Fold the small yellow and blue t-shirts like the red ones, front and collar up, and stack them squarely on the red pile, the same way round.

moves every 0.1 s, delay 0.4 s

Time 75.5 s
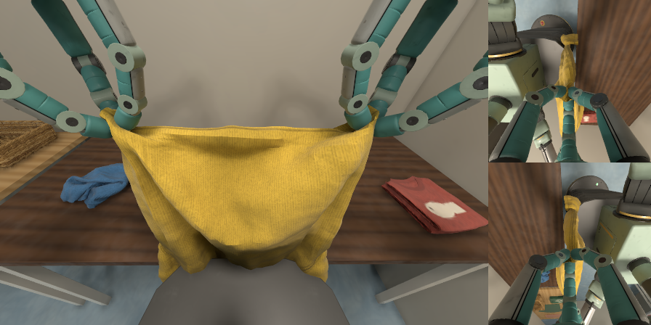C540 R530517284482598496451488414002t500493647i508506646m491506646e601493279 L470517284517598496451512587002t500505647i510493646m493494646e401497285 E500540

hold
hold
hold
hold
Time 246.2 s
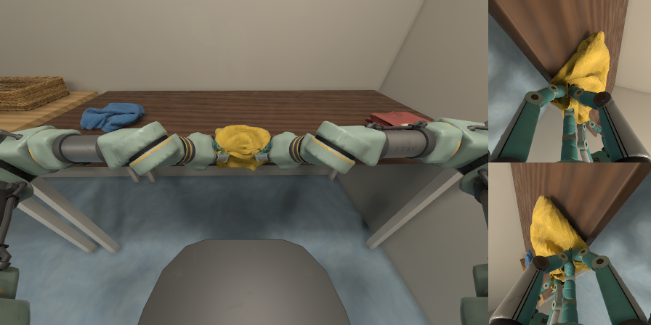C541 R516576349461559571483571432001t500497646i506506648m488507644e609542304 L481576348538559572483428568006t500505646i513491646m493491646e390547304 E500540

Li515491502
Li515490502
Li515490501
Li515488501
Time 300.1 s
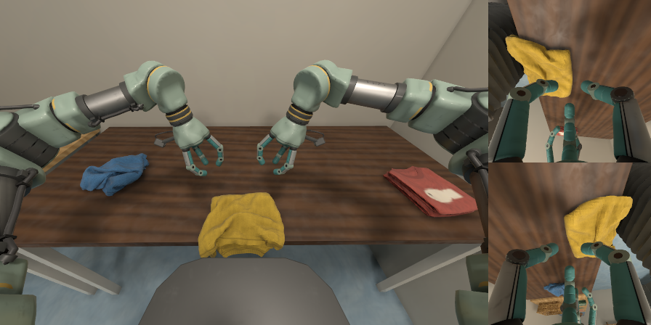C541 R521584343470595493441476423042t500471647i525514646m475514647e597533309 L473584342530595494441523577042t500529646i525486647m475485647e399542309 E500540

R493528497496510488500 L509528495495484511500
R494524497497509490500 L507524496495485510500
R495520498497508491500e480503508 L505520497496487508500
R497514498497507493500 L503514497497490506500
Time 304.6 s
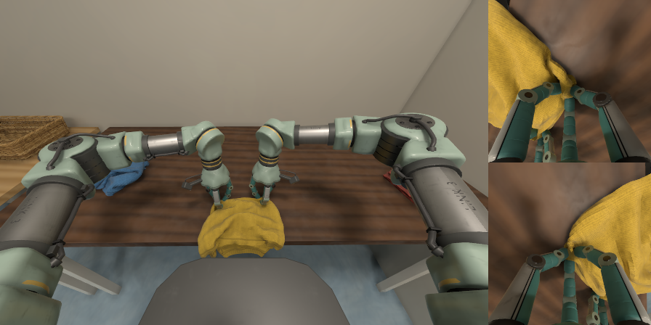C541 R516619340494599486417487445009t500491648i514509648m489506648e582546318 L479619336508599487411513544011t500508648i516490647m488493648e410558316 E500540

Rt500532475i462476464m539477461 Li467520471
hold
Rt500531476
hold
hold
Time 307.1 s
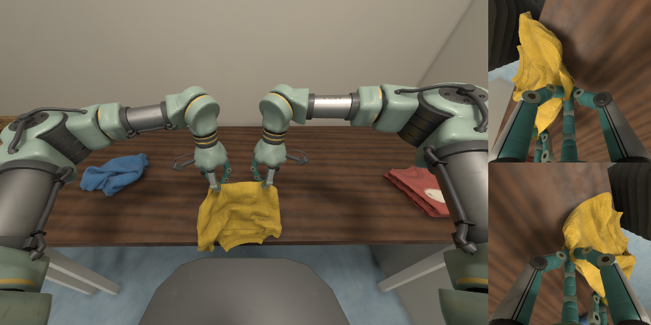C541 R516594338492600494418490444003t500494647i511508647m492505647e585529313 L479594335509599495411510544004t500506646i511492644m491493647e408541313 E500540

R500466497504501501500 L500466499504499499500
R500466497505500502500 L500466498505500499500
R501466497505500502500 L500466498505500499500
R501466498506500502500 L500466498506500499500
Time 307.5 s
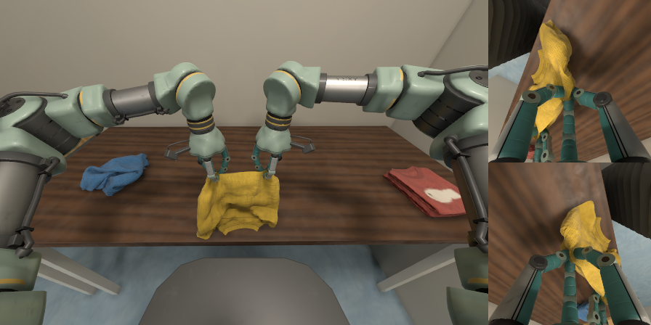C541 R516583338490599498418491444003t500494647i511508646m492505647e587522310 L479582335510599500411509544004t500506646i511492644m491493647e408533312 E500540

R501466498506500502500 L500466498505499499500
R500466498506500502500 L500467498505499499500
R500470497505501501500 L500470498505499499500
R500473498504501501500 L500474499505500499500
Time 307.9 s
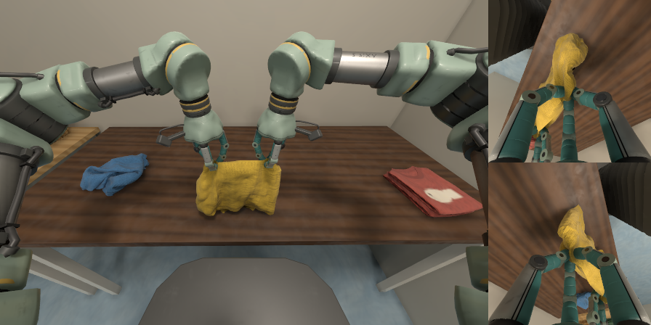C541 R516571337488599504418492444003t500494647i511508646m492505647e588516306 L479571335511599506411508545004t500506646i511492644m491493647e408526309 E500540

R500480498503500501500 L500479499504500500500
R500485499502500501500 L500484499503500500500
hold
R500495499
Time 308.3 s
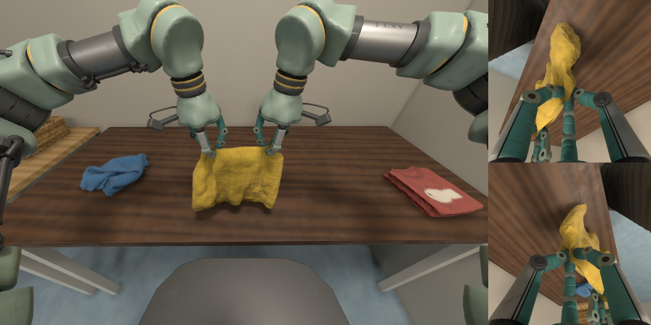C541 R516560337486598510417494444003t500494647i511508646m492505647e588511303 L479560335513599512410506544004t500506646i511492644m491493647e408520307 E500540

L500498499
hold
hold
hold
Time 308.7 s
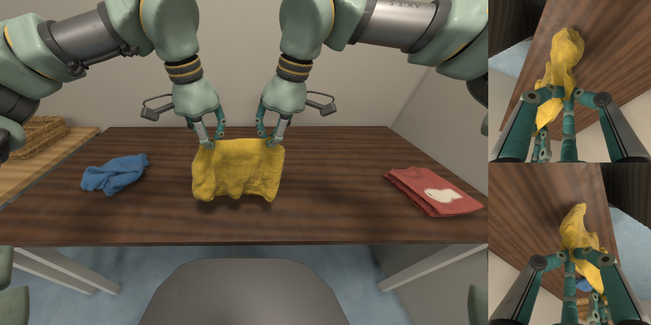C541 R516556337485598513417495444003t500494647i511508646m492505647e589509302 L479556335513598515411505544004t500506646i511492644m491493647e408518306 E500540

hold
hold
hold
hold
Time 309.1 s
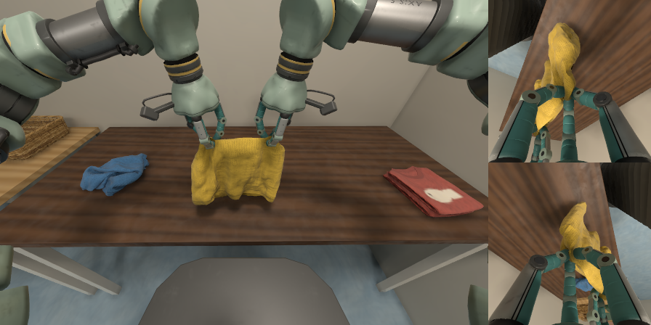C541 R516556337485598513417495444003t500494647i511508646m492505647e588509302 L479556335513598515411505544004t500506646i511492644m491493647e408518305 E500540

hold
hold
hold
hold
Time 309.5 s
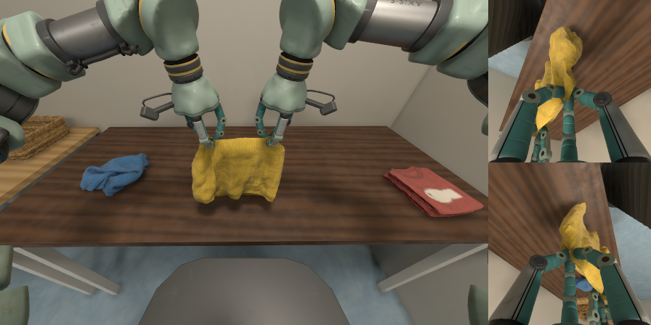C541 R516556337485598513417495444003t500494647i511508646m492505647e588509302 L479556335513598515411505544004t500506646i511492644m491493647e408518305 E500540

hold
hold
R501504500 L500504501
R501510503 L500510503499501500500
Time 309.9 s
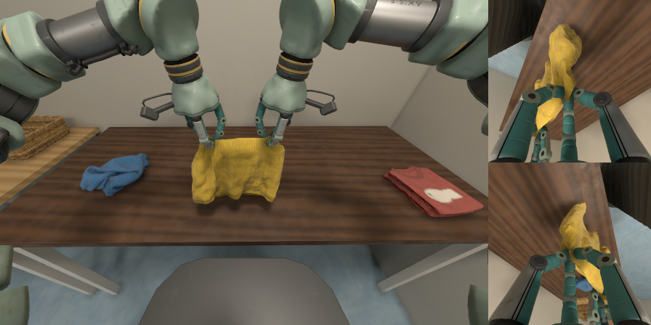C541 R516556337485598513417495444003t500494647i511508646m492505647e588509302 L479556335513598515411505544004t500506646i511492644m491493647e408518306 E500540

R500517507499501499500 L500517508498501501500
R500522511498501499500 L500522512498501501500
R499526514498501499500 L500526516498501501500
R500528517498501499500 L500529518498501501500
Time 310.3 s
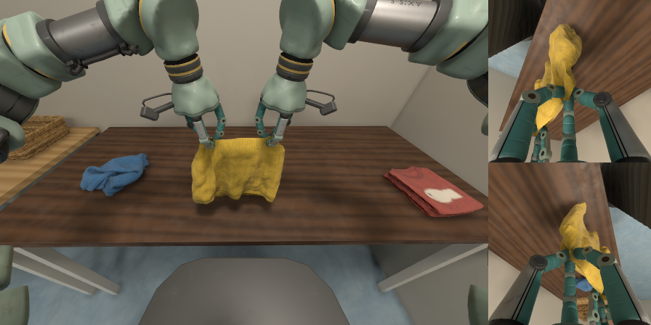C541 R516556338485598513417495444003t500494647i511508646m492505647e589510302 L479556335513598515411505544004t500506646i511492644m491493647e408519306 E500540

R500529518498501499500 L500530518498501501500
R500529518498501499500 L500529519498501501500
R500529519498501499500 L500528520498501501500
R500529520498500499500 L500528521497501500500
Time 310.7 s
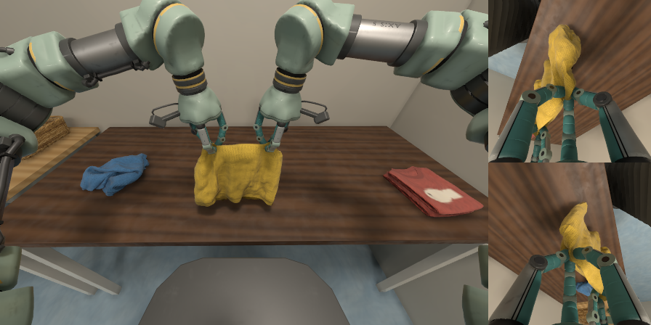C541 R516563341486598511417495445003t500494647i511508646m492505647e588513305 L479563339512598513411505545004t500506646i511492644m491493647e409522308 E500540

R500528521498500499500 L500528522
R501527521498500499500 L500528522498500500500
R501527521498501499500 L500527522498500501500
R501527521498501500500 L499527522498500501500
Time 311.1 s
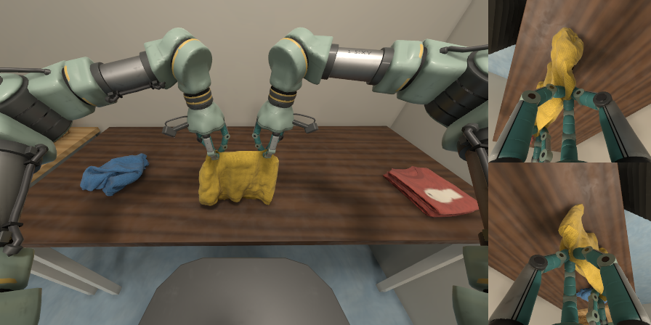C541 R516575348488599508416494446003t500494647i511508646m492505647e584521310 L479575347511599509412506547004t500506646i511492644m491493647e411530312 E500540

R500528521498501500500 L500527522498501501500
R500528521 L500527522
R500528521499500499500 L500528521499501501500
R500527521499501499500 L500528521
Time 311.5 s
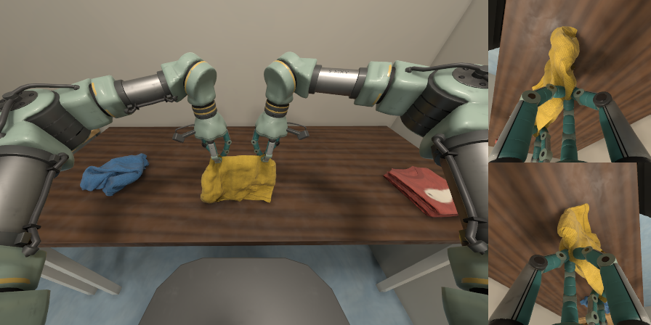C541 R516585356489599505416493447003t500494647i511508646m492505647e581527314 L479585355511599506412507547004t500506646i511492644m491493647e414536315 E500540

R500527521 L500528521499500501500
R500528521499501499500 L500527522499500501500
R500528520 L500527522499501501500
R500527520499501499500 L500527522499501500500
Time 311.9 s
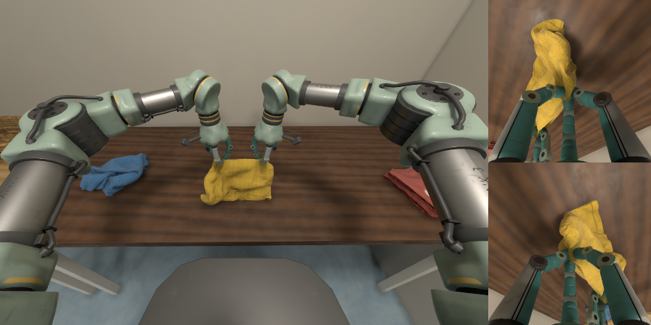C541 R516595364489599503416492447003t500494647i511508646m492505647e576534317 L480595362510599503412507548004t500506646i511492644m491493647e419542317 E500540

R500527520 L499528522499501500500
R500526520499501499500m538478462 L500526522499501501500
R501524519 L500524520
R501520516500501500500 L500520517500501500500
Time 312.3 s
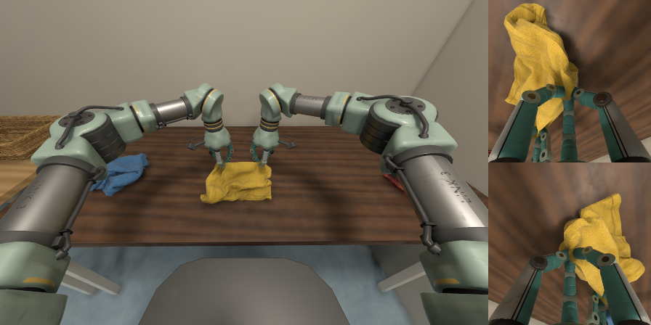C541 R516605371490600501415492448003t500494647i511508646m492505647e570541320 L480605370509600501413507548004t500506646i511492644m491493647e425547320 E500540

R501515512 L500515513501501500500
R500510508501501500500 L500509509501501500500
L500505504
hold
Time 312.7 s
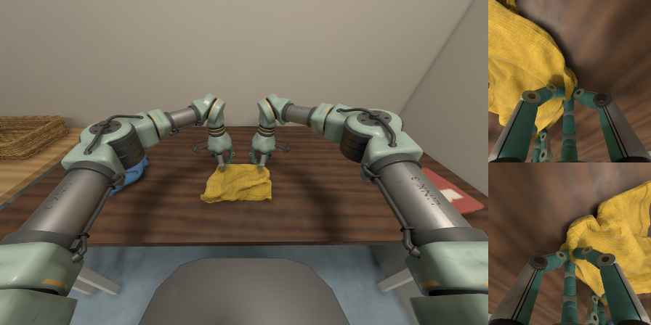C541 R516615379491600500414492449003t500494647i511508646m492505647e562548322 L480615378509600500413508549004t500506646i511492644m491493647e433553322 E500540

hold
hold
R501500500 L500501500
Rt500524482i469480473m531481471 Lt500478483i474517478m531520471
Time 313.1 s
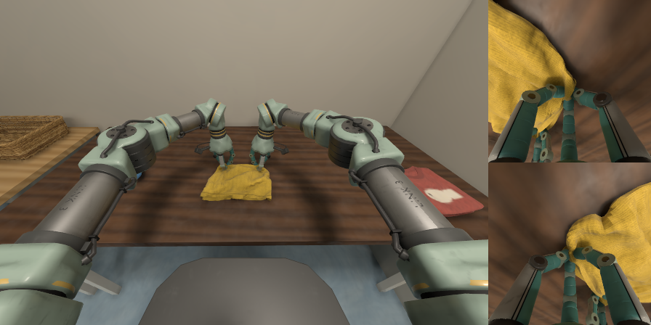C541 R516618382491600500414492450003t500494647i511508646m492505647e559550322 L480618382509600500414508550004t500506646i511492644m491493647e436555322 E500540

R500499500t500501494i490492491m509494490 L499500500t500500495i493506494m509507490
R500498500t500478500i512505500m485508499 L499500500t500522501i513494502m486493499
R500497500t500473501i518510501m479513500 L499499501t500526501i519490503m479488500
R500496500t500472501i521513502m476516501 L500497500t500526502i521488504m476486502
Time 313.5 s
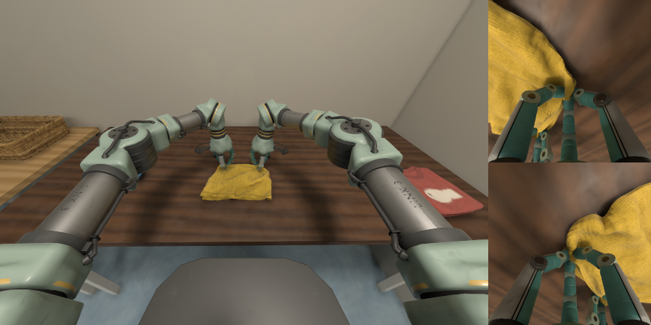C541 R516618382491600500414492450003t500494647i511508646m492505647e559551322 L480618382509600500414508550005t500506646i511492644m491493647e437555322 E500540

R500495499t500488500i512507501m487509501 L500494499t500511500i518490502m487493501
R500494499t500498500i504502500m496503500 L500493499t500502500i513493501m496498500
R500493499 L500492499t500498500
R500491499m501499500 L500491499m501501500
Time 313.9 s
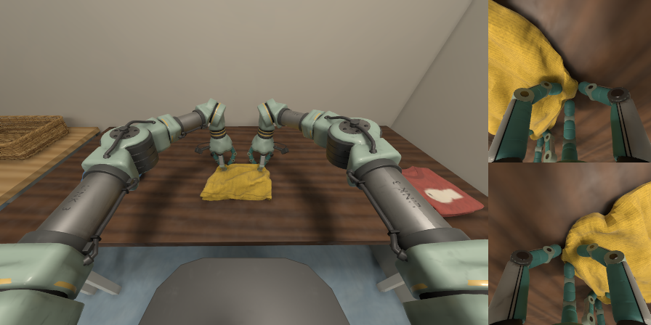C541 R516618383491600500414492450046t500468647i526515646m474515646e558550322 L479618383509600500414508550045t500533646i525485646m474485646e437555322 E500540

R501487499t500501500i499500500 L500487499t500499500i498501500
R501483498 L500483498i494504500
R502477495 L499477496i493504500
R503473492 L497473492
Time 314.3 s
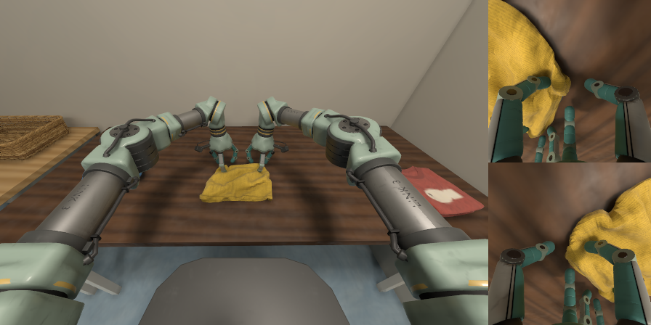C541 R516616383491600500414493450054t500465647i530517647m470518646e558549322 L479616383509600500414507550059t500535646i537479647m470483646e438553322 E500540

R506468486 L494468486
R509466480 L491466480
R513465473 L488466473
R515468467 L485468467
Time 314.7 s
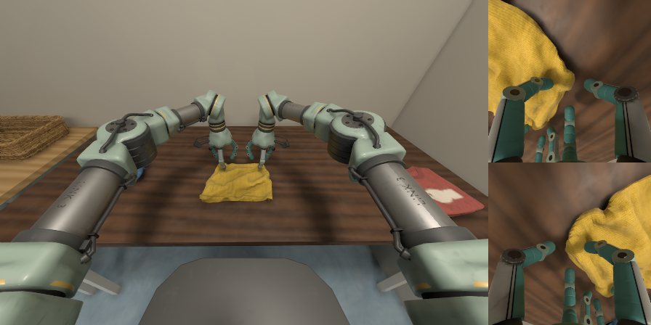C541 R517609382491600501414493450053t500466646i530517646m470517646e559545321 L479609382509600500414507550053t500534646i531482647m470483646e436549322 E500540

R518474461 L482474461
R519480458 L481480458
R518487460 L482487461
R515492466 L486493467
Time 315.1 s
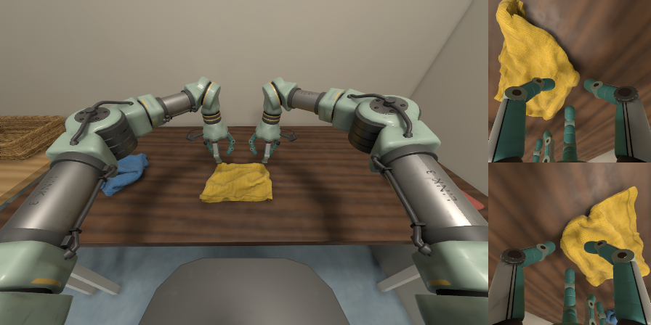C541 R520598375491600501414493450053t500466646i529517646m470517646e570536319 L475598375509600501414507550053t500534646i530483647m470483646e426542319 E500540

R509496478 L491496478
hold
hold
hold
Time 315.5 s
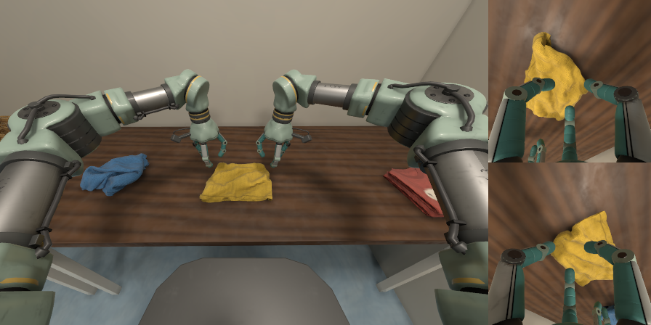C541 R527593362491600501414493450053t500466646i529517646m470517646e584531314 L469593362509600501414507550053t500534646i530483647m470483646e412539315 E500540

hold
hold
R500500495500498500500t500504500i496498500m503498500 L499500495500503500500t500496500i496502500m504502500
R499501491500495499500 L498501491500506500500
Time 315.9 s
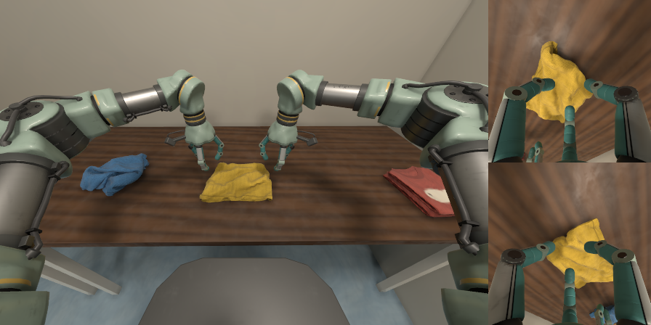C541 R528593359491600501414493450053t500466646i529517646m470517646e586531313 L468593359509600501414507550053t500534646i530483647m470483646e410538313 E500540

R497502485501490499500t500501500i499499500m500500501 L496502485500510501500t500497499i496502499
R495503481501487499500t500506498i492495497m508496498 L496503481501513501500t500489496i485508494m514508495
R495504479501485499500t500501500i499499500m502499500 L495504479501515502500t500497499i496503499m504502499
R495505478501483498500t500505499i494496498m506496498 L495505478501517502500t500492498i490506497m510505497
R495505478501482498500t500498501i503502501m498501501 L495506479501518502500t500505503i507496503m493496503
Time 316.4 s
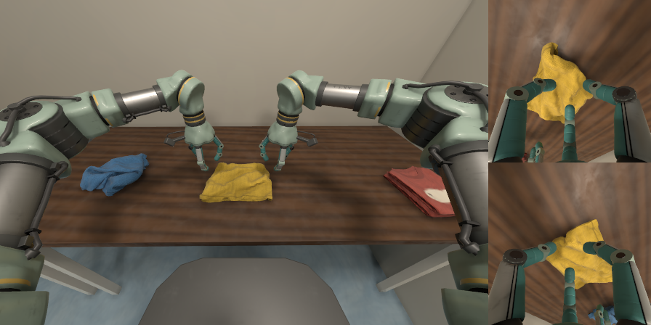C541 R527593358492600500416493447046t500469646i527516646m473516646e587531313 L468593358509600500416507554046t500531646i527484647m473485646e408539313 E500540

R495506479501482498500 L496506480501518501500
R496506482501483499500 L496506482501518501500t500506502
R496507484501482499500i502501501 L497507483501518502500
R497508486501482498500 L497508485501518502500
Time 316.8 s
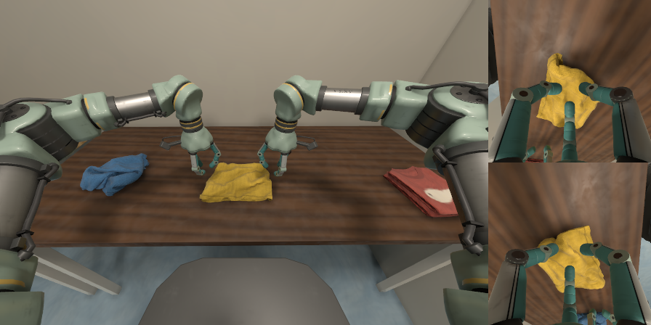C541 R526595351493600500427495432037t500473646i522513645m477513645e588531312 L466595351506600500427505568027t500523644i518490644m482490644e404539311 E500540

R497509487501482498500 L498509487501518502500
R497514488501482498500 L498514488500518502500
R497518488500483498500 L499518488500517502500
R498521490500484498500 L499521489500516502500
